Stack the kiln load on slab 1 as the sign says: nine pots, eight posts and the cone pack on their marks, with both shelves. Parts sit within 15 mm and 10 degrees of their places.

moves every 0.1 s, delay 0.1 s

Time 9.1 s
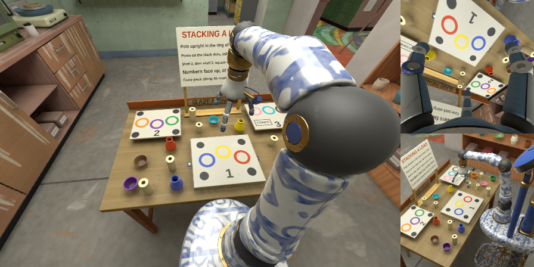C549 R526600358500600499401500490142t500418647i571541647m429541647e535534277 E494549

hold
R504506506t500503500i497499500m503499500
R508513513t500509500i493496500m507496500
R513521523t500512500i490494500m510494500
R516527529t500511500i491494500m509494500
R519532534501500500500t500508500i491495500m509495500
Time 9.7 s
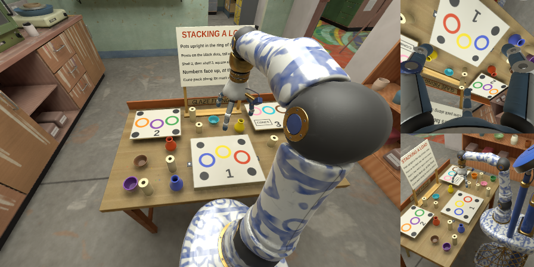C549 R529605363500600499401500490132t500426647i564537647m436537647e538536283 E494549

R520535535t500506500i491495500m509495500
R520536536t500505500i491495500m509495500
R520536537t500505500i491495500m509495500
R521535537t500506500i491495500m509495500
R521535537t500507500i490494500m509494500
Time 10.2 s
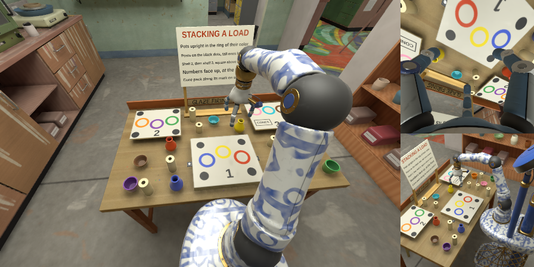C549 R540623381500600499401500490104t500437647i551529647m449529647e546544302 E494549

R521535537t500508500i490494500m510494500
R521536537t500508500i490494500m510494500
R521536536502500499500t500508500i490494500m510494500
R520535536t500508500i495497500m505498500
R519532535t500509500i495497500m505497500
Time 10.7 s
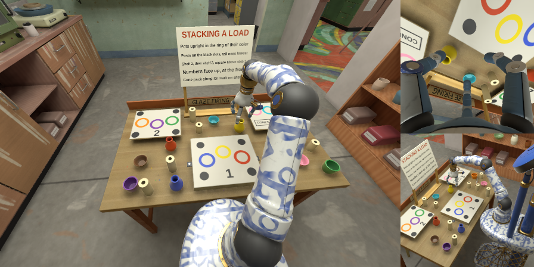C549 R551642400500600499401500490075t500448647i537521647m463521647e552561321 E494549

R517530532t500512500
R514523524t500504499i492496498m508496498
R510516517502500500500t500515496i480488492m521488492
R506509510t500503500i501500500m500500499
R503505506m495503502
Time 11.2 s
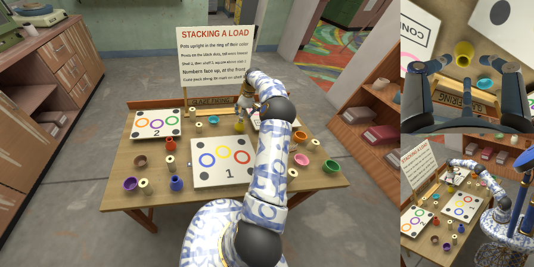C549 R559656414500600500401500490051t500461646i527515645m473516645e554579334 E494549

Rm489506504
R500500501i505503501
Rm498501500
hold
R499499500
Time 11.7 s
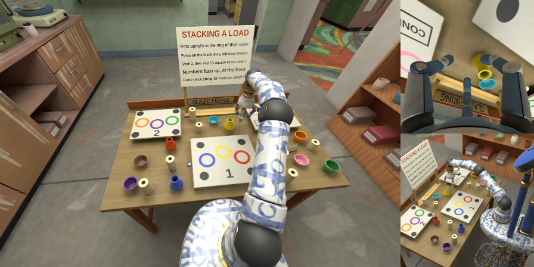C549 R559657416500600501401500490057t500463647i532518647m468518647e554581335 E494549

R493495501
R484492502
R474491503
R470492504
R476499503
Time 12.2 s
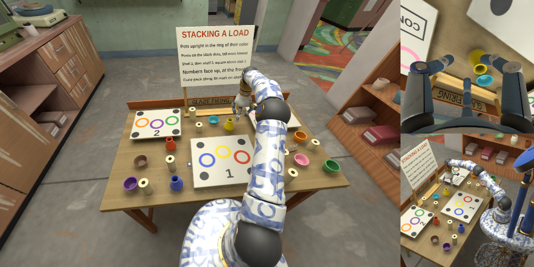C549 R553655417500600501401500490058t500463647i532518647m468518647e551580335 E494549

R485507502
R493509501
R497507500
hold
hold
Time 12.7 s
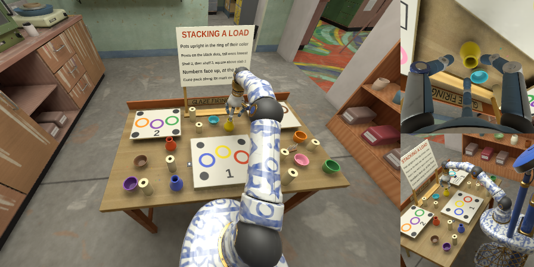C549 R546657418500600501401500490058t500463647i532518647m468518647e548581337 E494549

hold
hold
R497505500
R494511500
R494517500
R497520500
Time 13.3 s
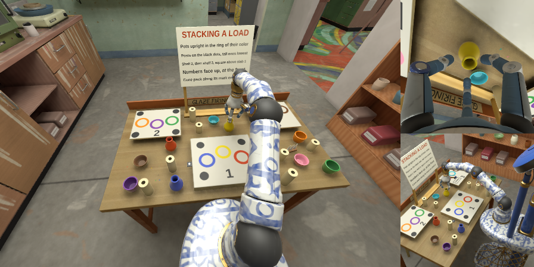C549 R544660418500600501401500490058t500463647i532518647m468518647e547582337 E494549

R499518500
R500514500
R500508500
R500504500
hold
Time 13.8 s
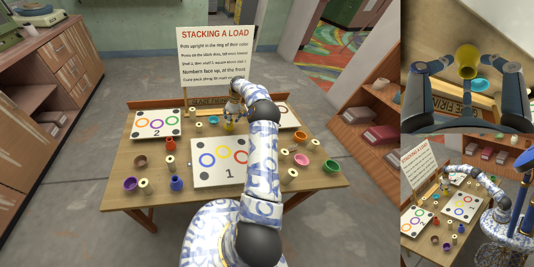C549 R544667418500600501401500490058t500463647i532518647m468518647e547584338 E494549

hold
R500500500
hold
Rt500503500i497499500m502499500
Rt500509500i493496500m507496500
Rt500513500i490494500m510494500
Rt500513500i490494500m510494500
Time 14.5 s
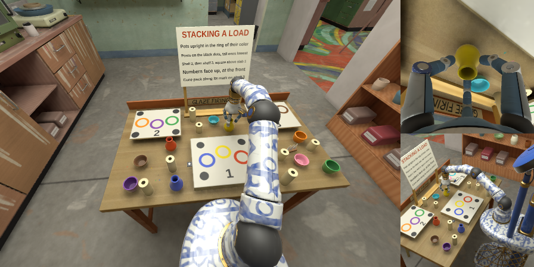C549 R544668418500600501401500490049t500468647i528516647m471517647e547584338 E494549

Rt500513500i489494500m510494500
Rt500506500i490495500m510494500
Rt500500499i498499500m505497500
Rt500505497i495496497m505497497
Rt500511495i489494494m511495494
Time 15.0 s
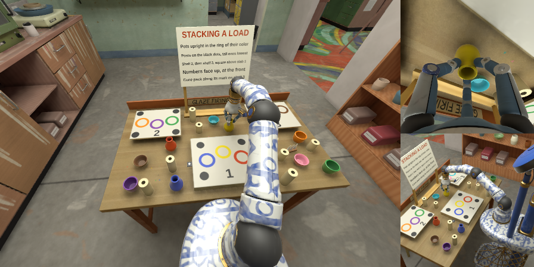C549 R544668418500600501401500490029t500477647i520511648m480511648e547584338 E494549

Rt500514495i486493493m512494493
R500498499t500510496i489494495m510495495
R500490499
R500481498i489492494m511494495
R497472489
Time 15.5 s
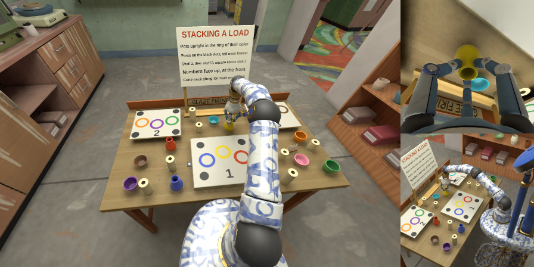C549 R544666418500600501401500490027t500480646i519512647m480511647e547584338 E494549

R494467478t500510496i488492494m512493494
R490468466t500511495i486491493m514492493
R488475458t500512495i485490492m515492493
R487482452499500500500
R486487450
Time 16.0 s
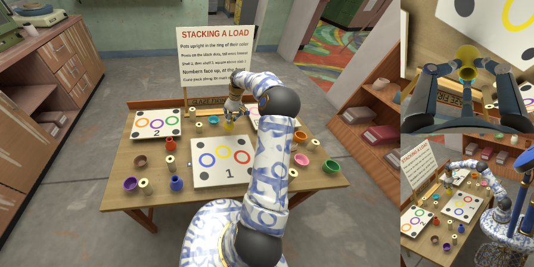C549 R539652402500600502401501490027t500480647i519511647m481511646e548565326 E494549

R485491449
R485495449
R486500451
R487505454
R490512465
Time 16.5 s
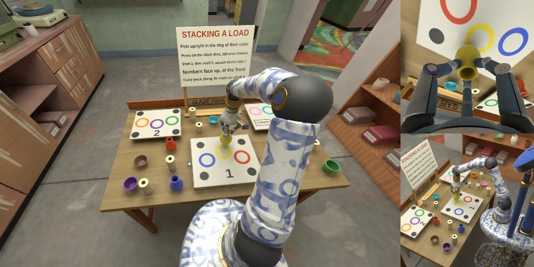C549 R532649376500600502401501490027t500480647i519511647m481511646e545547307 E494549

R493516476
R497517489
R499514496
R499509499
R500505500
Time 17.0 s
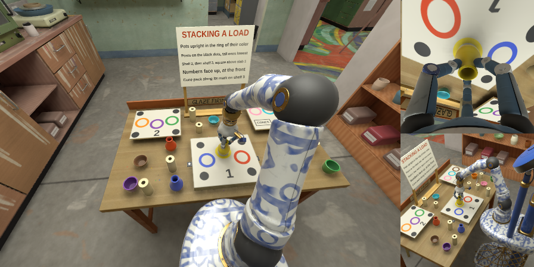C549 R529658367500600501401500490027t500480647i519511647m481511646e543545304 E494549

R500502500
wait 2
Rt500506498i492495497m507496497
Rt500499500i500500501m501500500
R501500500i501500500m499500500
R501499500t500498500i501500500m499501500
Rt500498500i502501500m498501500
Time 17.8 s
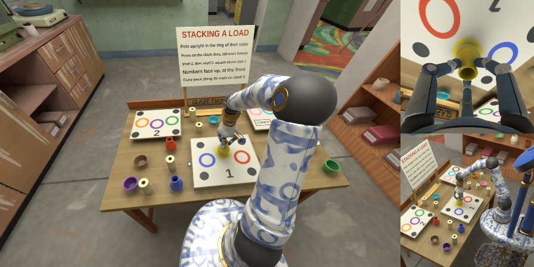C549 R529658368500600501401500490030t500478647i521512647m479512647e543545304 E494549

R500497500t500497500i502501500
R500489500t500491500i508504500m493504500
R498480500t500486500i511506500m489506500
R489470501m491505500
R479465504
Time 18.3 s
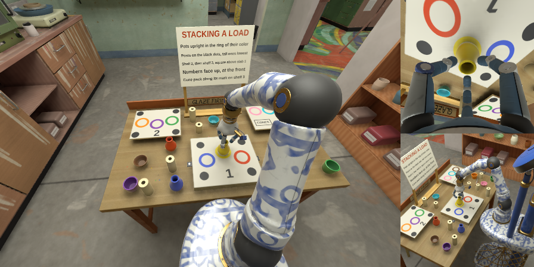C549 R529652368500600501401500490049t500467647i529516647m472516647e543544302 E494549

R465469506
R455479507m499501500
R448489509
R446497509499500501500
R445502509
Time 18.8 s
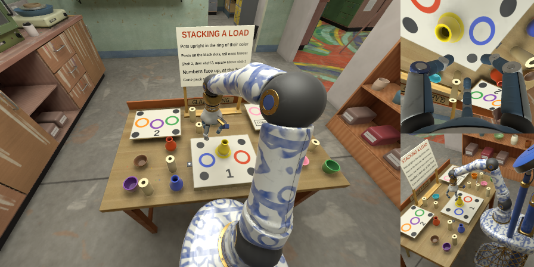C549 R507640371501600501401501490058t500463647i533519647m468519647e536543301 E494549

R446506509e484515524
R446509509
R447511509
R447513509
R449515508
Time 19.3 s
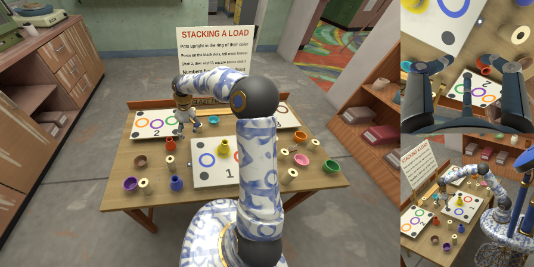C549 R476645376500600500401500490058t500463647i533519647m468519647e523554316 E494549

R454518508
R460520507
R472520505
R483518503
R493513501
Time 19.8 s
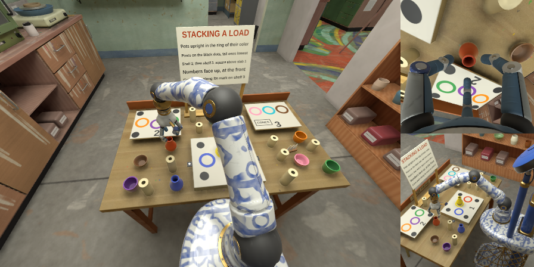C549 R459654379500600500401500490058t500463647i533519647m468519647e512563323 E494549

R498507500
R500503500
hold
hold
hold
R500505501
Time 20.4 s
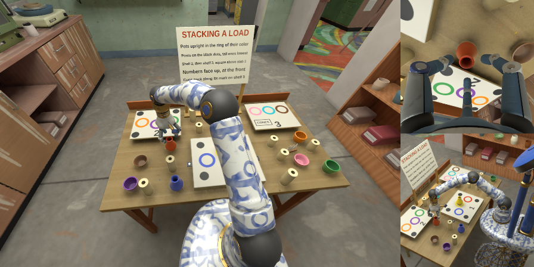C549 R457657380500600500401500490058t500463647i533519647m468519647e510565324 E494549

R500512502
R500517502
R500519501
R500517500
R500512500
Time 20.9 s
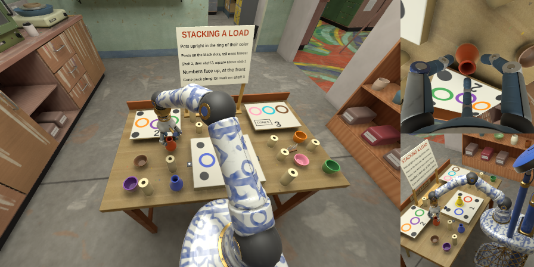C549 R457665380500600500401500490058t500463647i533519647m468519647e509569327 E494549

R500508500
hold
R501502500
hold
hold
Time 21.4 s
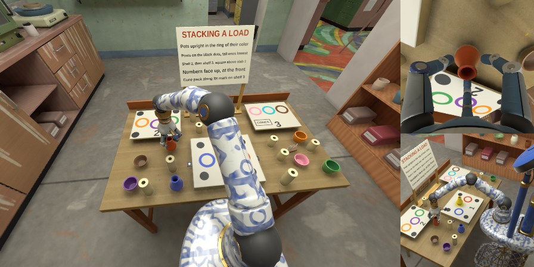C549 R457668380500600500401500490058t500463647i533519647m468519647e509570327 E494549

R500499500
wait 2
Rt500506500i494497500m505497500
Rt500512500i489494500m510494500
Rt500513500i488493500m511494500
Rt500513500i488493499m511494500
Rt500509500m508495500
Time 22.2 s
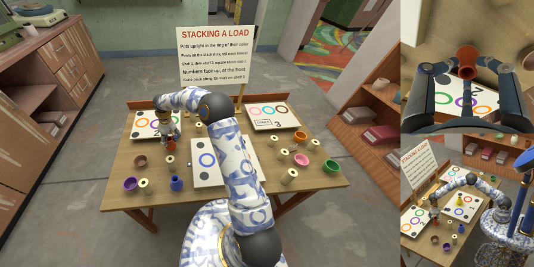C549 R457668380500600500401500490036t500475647i523513647m477514647e509570327 E494549

Rt500504498i494497497m505497497
Rt500505496i491495495m509495495
Rt500508495i487493493m513493493
R500494500t500509496
R501485499
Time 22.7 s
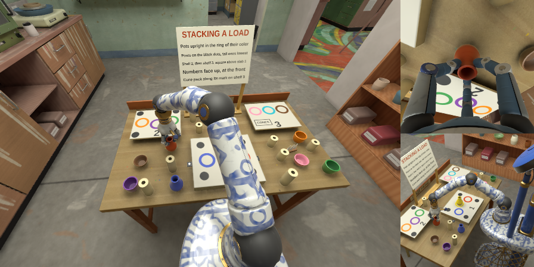C549 R457667380500600500401500490027t500479646i519510646m480511646e509570327 E494549

R508474498i487494494
R519465495m513493494
R530462493t500509496i486493493
R540464491
R545468490
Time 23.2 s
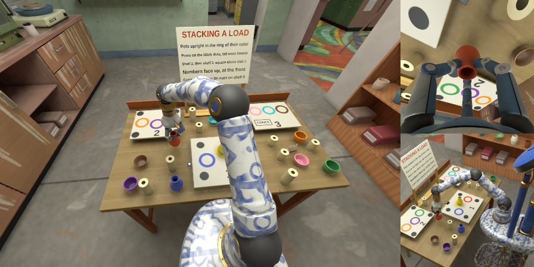C549 R466653378500600501401500490027t500479645i519510646m480511646e515561322 E494549

R548471489
R549473489
R551474489
R552476489
R552477489
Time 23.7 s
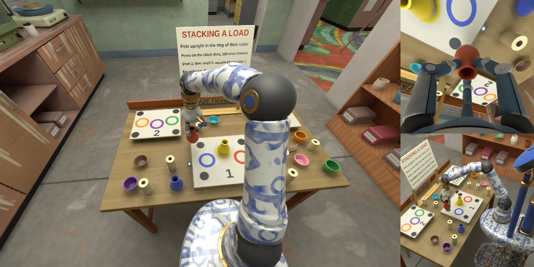C549 R492638373499600501401499490027t500479645i519510646m480511646e530547308 E494549

R552479488
R553481488
R553484488
R554487489
R555492488
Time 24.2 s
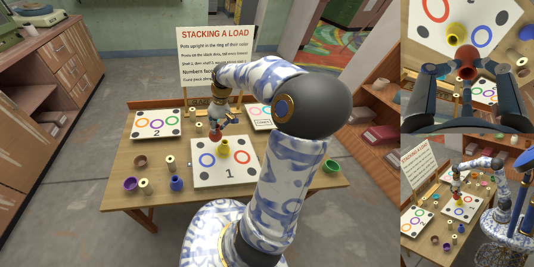C549 R519629366499600501401499490027t500479645i519510646m480511646e538539293 E494549

R555499488
R552510489
R548522490
R539533491
R529542494
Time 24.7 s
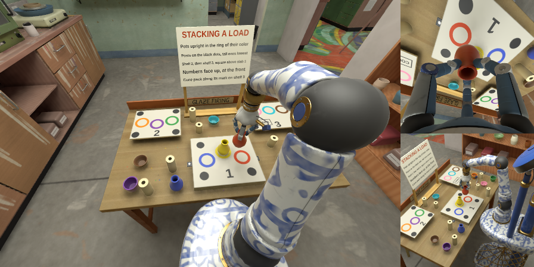C549 R548636360499600500401499490027t500479645i519510646m480511646e543537287 E494549

R519544496
R510540498500500499500
R504531499m514493493
R501522500
R500514500
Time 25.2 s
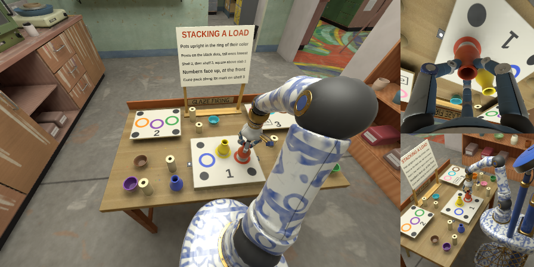C549 R553654359499600500401499490027t500479645i519510646m480511646e549541294 E494549

R499508500
R499504500
R500501500
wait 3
R500500500
hold
hold
Rt500507498i490495496m511495496
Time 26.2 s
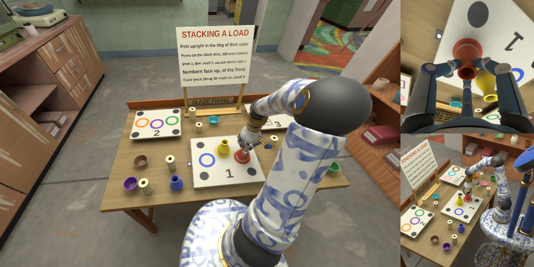C549 R553658359500600500401500490029t500478646i519510646m480511646e550542297 E494549

Rt500502499i496498499m504498499
Rt500499500i501500500m499500500
R500499500t500499500i501501500m499501500
R500498500t500498500i501501500m499501500
R500496500t500498500i502501500m498501500
R499490499t500494500i505503500m495503500
R498482499t500488500i510506500m490506500
R493473497t500488500i510506500
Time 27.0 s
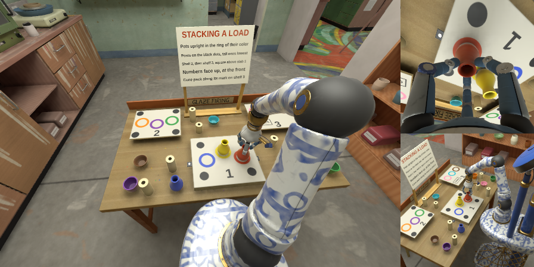C549 R553655359500600500401500490037t500474646i523512646m476513646e549542296 E494549

R485468494i507505500
R471474487i504503500
R460484483
R454492481
R453497480
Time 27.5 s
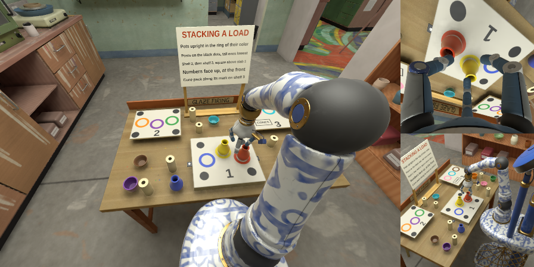C549 R537642352500600500401500490057t500463646i532518646m468518646e539536283 E494549

R451500479
R452501479
R452502480
R452502480
R451503480
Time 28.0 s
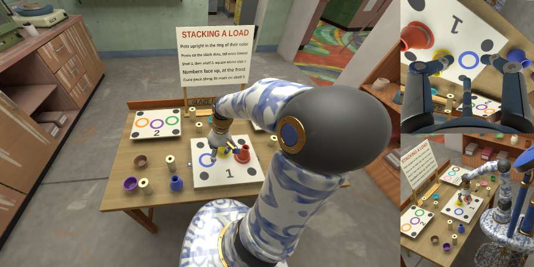C549 R514643343501600500401501490057t500463646i532518646m468518646e533534278 E494549

R452504479
R452505479
R452506480
R452509480
R454512481
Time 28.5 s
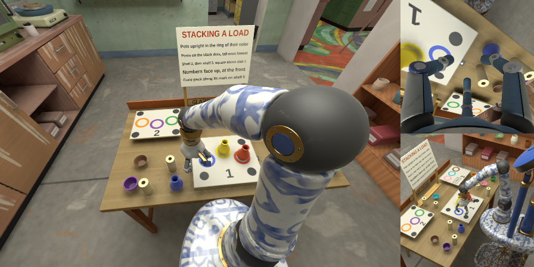C549 R486646330501600500401501490057t500463646i532518646m468518646e528535280 E494549

R459515483e493507525
R465518485
R477518490
R487516494
R495511498
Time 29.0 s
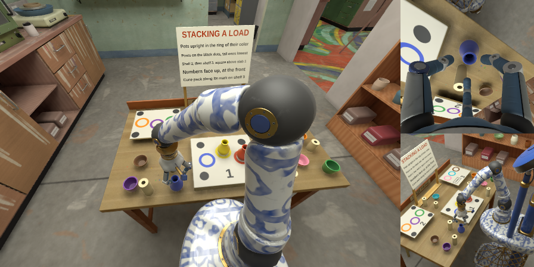C549 R472654324501600500401501490057t500463646i532518646m468518646e524538290 E494549

R498507500
hold
hold
hold
hold
R500506500
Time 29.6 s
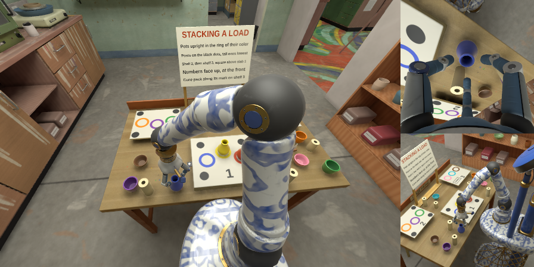C549 R470657324500600500401500490057t500463646i532518646m468518646e523539293 E494549

R501513500
R501518500
R500520500
R500517500
R500513500
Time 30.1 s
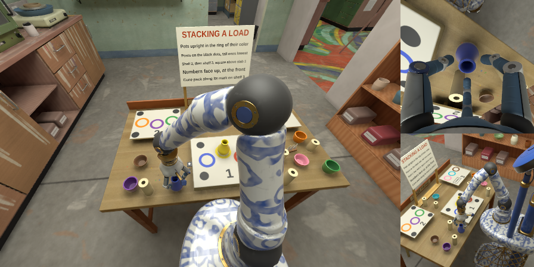C549 R471664324500600500401500490057t500463646i532518646m468518646e521542298 E494549

R501508500
R500504500
R500502500
hold
hold
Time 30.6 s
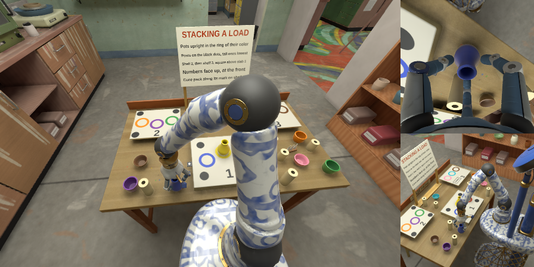C549 R471668324500600500401500490057t500463646i532518646m468518646e519544300 E494549

hold
Rt500504500i495498500m505498500
Rt500510500i491495500m509495500
Rt500511500i490494500m510494500
Rt500511500i490494500m510494500
Rt500511500i490494500m510494500
